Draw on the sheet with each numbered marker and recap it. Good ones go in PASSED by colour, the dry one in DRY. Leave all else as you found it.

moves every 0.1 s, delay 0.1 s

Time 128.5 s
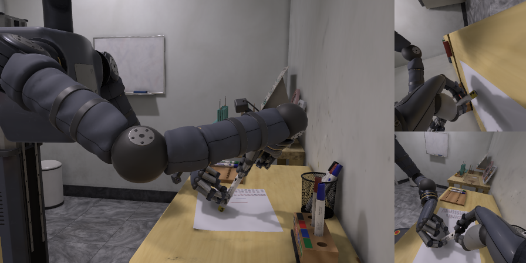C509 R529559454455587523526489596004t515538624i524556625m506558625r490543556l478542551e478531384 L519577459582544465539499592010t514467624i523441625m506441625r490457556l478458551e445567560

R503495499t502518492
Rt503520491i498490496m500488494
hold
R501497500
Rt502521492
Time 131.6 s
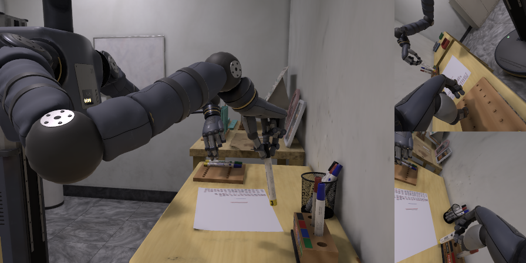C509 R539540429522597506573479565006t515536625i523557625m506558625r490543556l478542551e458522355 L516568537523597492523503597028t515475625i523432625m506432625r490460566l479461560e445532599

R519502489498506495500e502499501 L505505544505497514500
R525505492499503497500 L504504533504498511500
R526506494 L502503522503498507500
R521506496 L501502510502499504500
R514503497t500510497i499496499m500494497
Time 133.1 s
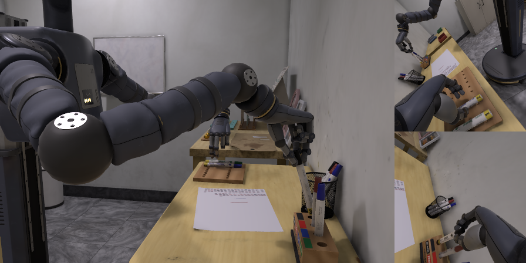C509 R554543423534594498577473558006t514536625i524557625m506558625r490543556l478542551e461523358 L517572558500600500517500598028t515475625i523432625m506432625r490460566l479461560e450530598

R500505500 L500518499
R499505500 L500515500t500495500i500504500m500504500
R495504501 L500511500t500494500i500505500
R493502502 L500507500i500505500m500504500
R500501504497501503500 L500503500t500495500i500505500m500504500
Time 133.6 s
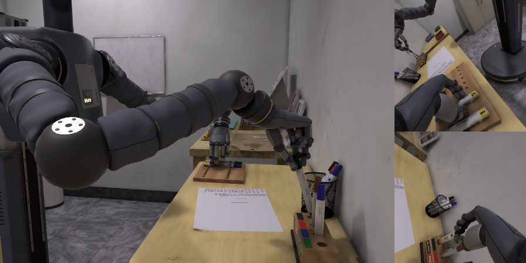C509 R553545423535593498577472557006t514536625i524557625m506558625r490543556l478542551e460525358 L518580558500600501518499598023t515472625i523434625m506434625r490460566l479461560e450532597

R509501506494501508500 Lt500495500i500505500m500504500
R520500506493501513500t500509497m500494497 Lt500495500i500506500m500504500
R525500504494502515500 Lt500500499i500506499m500505500
R518502501497501511500 Lt500495499i500503499m500501500
R508505499500500505500t500510497 Lt501490497i499504498m500502498r500500498l500500498
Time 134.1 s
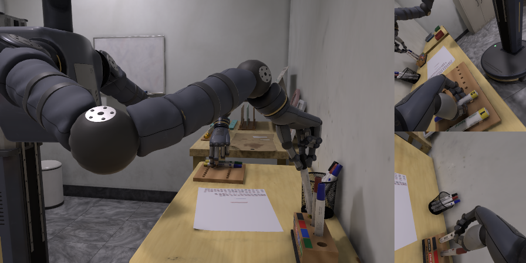C509 R558546425520597489581490557006t514536624i524557625m506557625r490543556l478542551e471521366 L518581557501600501518499598013t515468625i524440626m506440626r490460566l479461560e450533597

R502504498t500509497 Lt501484495i499505498m500504497r500500497l501500497
R500501499501500500500t500508497i499498499 L499502500i499506497
Li499507498m500506498r500500497l501499497
R500500500 Lr500500497
Ll500500498
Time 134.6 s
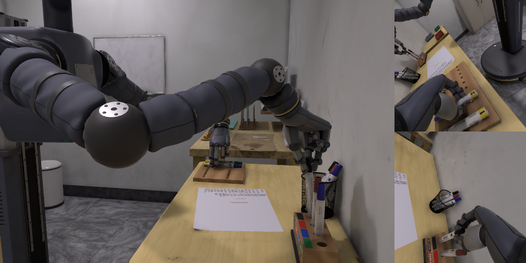C509 R560547424515598489582494557006t515536624i523557625m506557625r490543556l478542551e472520368 L518581558501600501518499598011t515466624i524440625m506439625r490460562l479461556e449533597

Lr500500497l500500498
R501501500501501500500t500510497i500497499 L500501500t502484495i499508497m499507497l500500498
R503504496505501503500t501514495i499495498m499492496 L500497500t503478492i498511496m499509496r500499497l500499498
R505508493508500506500 L499491499l500499498
R506512491509500506500 L500483495500500499500
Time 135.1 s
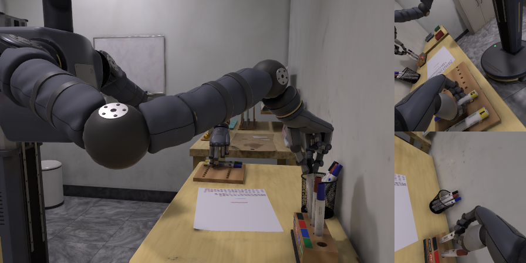C509 R561548424512599494582493556005t515537624i523557625m506557625r490543556l478542551e472521368 L518581558500600501518499598011t515466624i524440625m506440625r491459558l479460553e450533597

R506513492509500505500t500510497i499496499m500494497 L500479489499500497500r499499499l500499499
R503510494t500503499i500498499m500498499 L499480476497501493500
R501506498502500501500t500499500i500501500m500501500 L498485464496502489500
R500503500t500498500i500502500m500502500 L498490455496503486500r500498499
R500500500t500497500i500503500m500503500 L498493450495503485500
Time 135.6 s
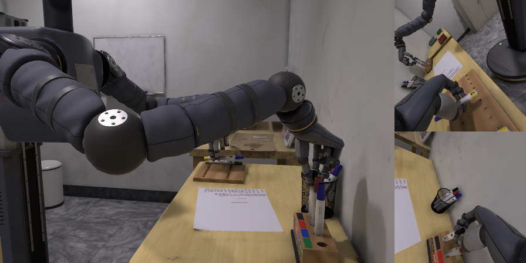C509 R563554421506600504583493556008t515535624i524558625m505558625r490543556l478542551e472523369 L518572546513599497520500598010t515466624i523440625m506440625r490458556l478459551e448532598

R500496499t500496500i500504500m500504500 L499493448495503484500
R500491499t500492500i500508500m500509500r500498504l500499504 L499493448495504484500
R499485500i500507500m501507500r500499504l500499503 L498495448494504484500
R498480502500499501500t500495500r500498507l501498505 L498497448494503484500
R495478506501496502500i500502500r500499505l500500503 L497499448494503484500
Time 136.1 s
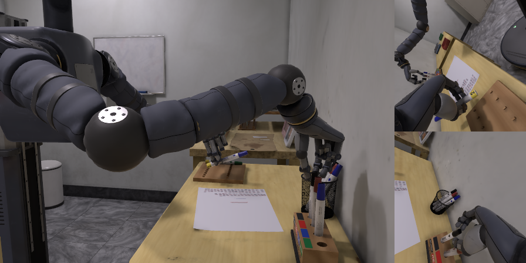C509 R562549421506600504583493556025t515527624i524567625m506567625r490541559l478540554e472522369 L518568517540591487527502596010t515466624i523440625m506440625r490457556l478459551e448539594

R492480510503493504500r500500504l500500503 L498500448494503484500
R487485516505489506500r500500502l500500502 L497502448495503484500
R482488520506485508500r500500502 L497503448495503483500
R480490523507483509500l501500501 L498504448495504483500
R480491524507482510500r500500501l501500501 L498504447494504484500
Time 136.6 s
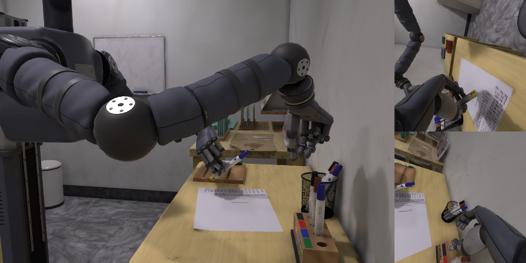C509 R555540429494599511571496570027t515526624i524568625m506568625r490540565l478540558e475519371 L518568489564573476533502595010t515466624i523440625m506440625r490457556l478459551e449551582

R480493524507482510500 L498504448494503484500
R479495525507482510500l500499501 L498504449495503484500
R479498525507482509500e509500515 L499501455496503486500e498520466
R480500524507482509500 L501499464497503489500e499515471
R481501523507483509500 L502497478498502493500e501508482
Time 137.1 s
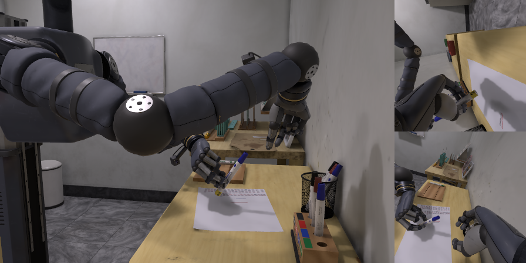C509 R543538442472594518545496589027t515526624i524568625m506568625r490540566l478539559e480518379 L518568463579551467538501592010t515466624i523440625m506440625r490457556l478459551e449564564

R482501523506485509500 L502496489e503503491
R486501518505489507500 L502497496499500499500
R491500511503492504500
R495500505502496502500
hold
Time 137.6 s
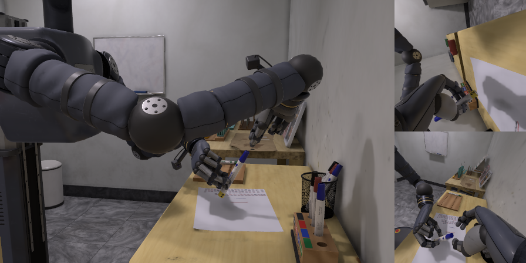C509 R536538451458589518525492596027t515526624i524568625m506568625r490540566l478539559e484520387 L519567458581547465539500592010t515466624i523440625m506440625r490457556l478459551e450566559

hold
hold
R498504500 Lt504473489i498514495m499513494
R496509500 Lt504472488m499513493
R493515500501500501500 Li498515494
R491519501t500502500i500498500m500498500 Li497515494
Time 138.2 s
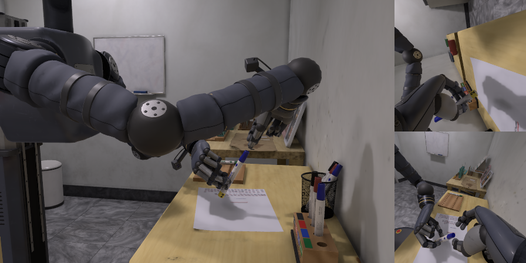C509 R535540452457588519525492596027t515526624i524568625m506568625r490540566l478539559e483521387 L519567458581547465539500592010t515465624i524440625m505440625r490457556l478459551e450566559

R491519502t501506499
R492516503t500502500
R494512503t501507499i500498500m500497499
R496508502t501515495i499493498m500492497r500500497l501501498
Rt500502500i500499500m500499500r499500500l501500500
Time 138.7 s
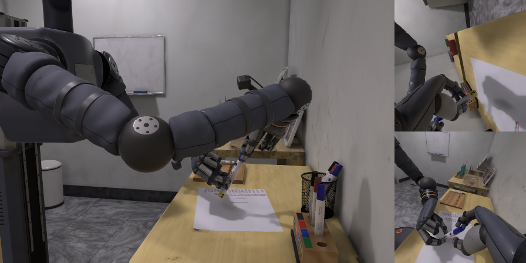C509 R530548453456588520525491596020t515530624i524566625m506565625r490540566l478539559e480527385 L519567458581547465539500592010t515465624i523440625m505441624r490457556l478459551e450566559

R499501500t499492502i500502501m500503502r500500501l500500501
Rt499489503i501504501m500505502
Rt500494502i500502501
Rt500504500i500496500m500496500
Rt500507500
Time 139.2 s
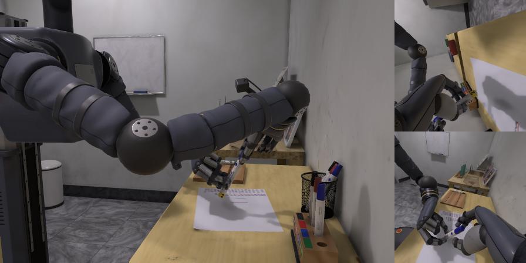C509 R530549453456588520525491596024t515527625i524566625m506566625r490540566l478539560e480528385 L519567458581547465539500592010t515465624i523440625m505441624r490457556l478459551e450566559

Rt500507500i500494500m500495500
Rt500505500i500497500m500495500
Rt500505500i500501500m500495500
Rt500505500i500501500m500495500
Rt500505498i499495499m500498499
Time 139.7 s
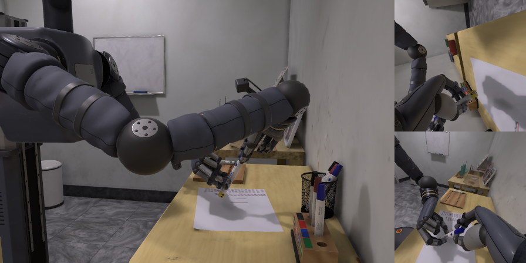C509 R530549453456588520525491596009t515536625i524562626m506559626r490540566l478539560e480528385 L519567458581547465539500592010t515465624i523440625m505440624r490457556l478459551e450566559

Rt501513494i499491497m499493496r500500498l501500498
Rt502522491i498487496m499489494r500500497
Rt502517494i499491497m499492496r500500497l501500497
Rt502515494r500500497 Lt503472488
Rr500500497l501500497
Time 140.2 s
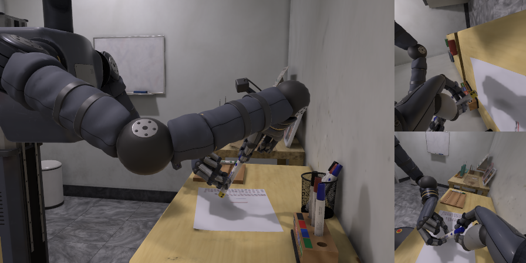C509 R530549453456588520525491596005t515538624i524560625m506558625r490540563l479539557e480528385 L519567458581547465539500592010t515465624i523440625m505440624r490457556l478459551e450566559

Rr500500497
hold
Rr500500497l500500498
hold
hold
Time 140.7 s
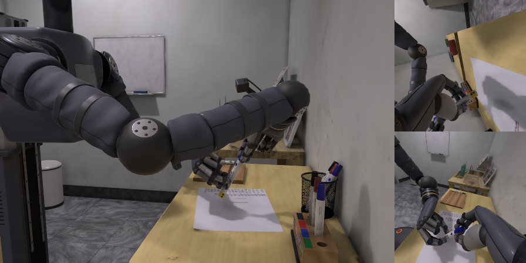C509 R530549453456588520525491596004t515539623i525560625m505556624r491540559l479539553e480528385 L519567458581547465539500592010t515465624i523440625m505440624r490457556l478459551e450566559

Rt501507498i499495499m500497499 Lt503474489i498514495m501511495
Rt500499500i500499500m500500501r500500501l500500501 Lt502475490i498513495
Rt500499500i500501500m500502500 Lt502476491m500510496
Rt500498500i500503500m500503500 Lt502477491
Rt500497500i500504500m500504500 Lt502478492i498512496m499510496
Rt500492500i500508499m500509500r500500502l501500502
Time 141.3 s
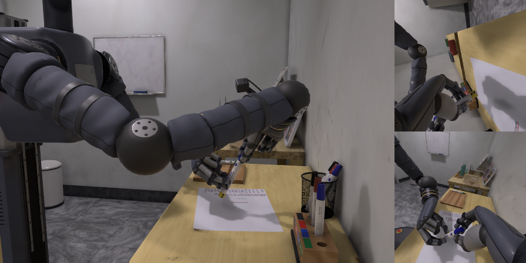C509 R530549453456588520525491596008t515536624i525562626m505558625r491540559l479539554e480528385 L519567458581547465539500592010t515465624i523440625m506440625r490457556l478459551e450566559

Rt500491500i499505499m500509500l501499502
Rt500493500i499503500m501506500r500500502l500500502 Lt502479492m500509496
Rr500500502l500500502 Li499512496
Rl500500502
Rt500499501m500501501r500500502
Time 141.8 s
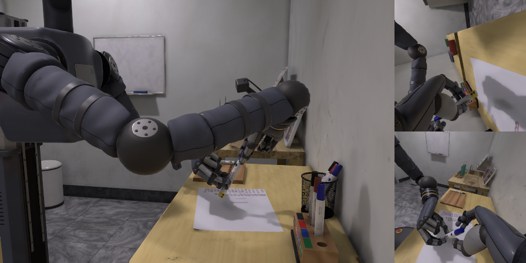C509 R530549453456588520525491596026t515527624i524569625m506567625r491540562l479539556e480528385 L519567458581547465539500592010t515466624i523440626m506440625r490457556l478459551e450566559

Rr499500502l500500502
R501498499
R502496499r500500502
R504492498l500500501
R506487497r500501501
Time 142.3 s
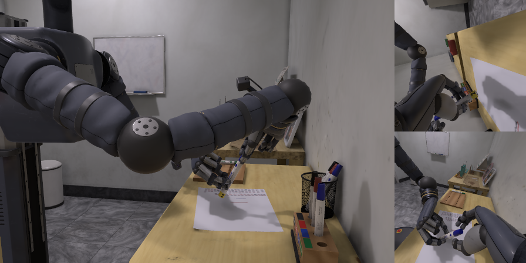C509 R530548453456588520525491596028t514526625i524568625m506569626r490540565l479539559e480527385 L519567458581547465539500592010t515466624i524441626m507440625r490457556l478459551e450566559

R508483497 L500500501499500499500
R509481498 L499500501499499499500
R508482499499500499500 L499500501499499500500
R506485500
R504491500499500500500
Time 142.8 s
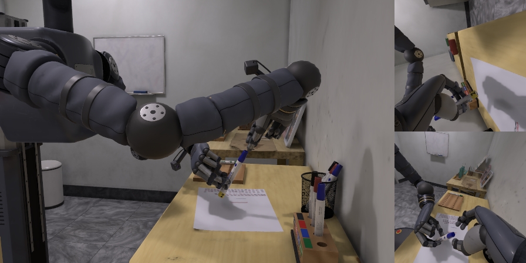C509 R535539452457588519525491596028t514526625i524568625m506569626r490540566l478539559e483522387 L519567459582546465539501592010t515466624i524441626m507440625r490457556l478459551e449566559

R502496499
hold
hold
L500500500
R498502501 Lt504473489i497514494m499512494
R496506501500500499500 Lt504472488i497515494m499513494
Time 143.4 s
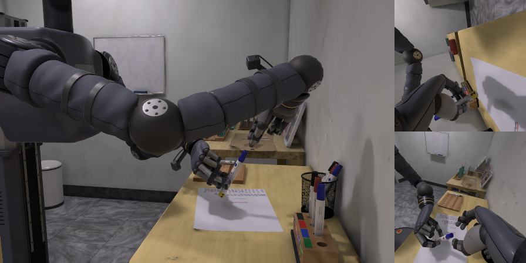C509 R535538451457588519525492596028t514526625i524568625m506569626r490540566l478539559e484520388 L519567459582546465539501592010t515466624i524441626m507440625r490457556l478459551e449566559

R493511501501500499500
R490516501502501498500e490513489
R489518502t501504499i499498500m500498499e489513489
R490518503t501510498i499496499m500496498r500500499l501501499
R493515504t501504499i500499499m500498499r500499500l501500500
